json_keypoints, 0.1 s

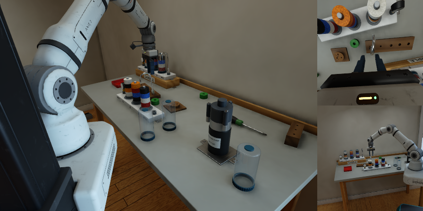R 655 -260 161, -1 1 -100, 93 37 0, 30. Base. Camera -412 -259 465, 90 -3 -44, -6 -100 -6
{"arm": {"points": [655.9, -261.2, 281.0, 631.7, -269.8, 161.1, 678.5, -251.1, 160.9]}, "base": [0.0, 0.0, 0.000]}

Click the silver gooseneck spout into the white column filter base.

{"arm": {"points": [655.9, -261.1, 246.7, 631.9, -269.8, 126.7, 678.7, -251.1, 126.6]}, "base": [0.2, 0.0, 0.001]}
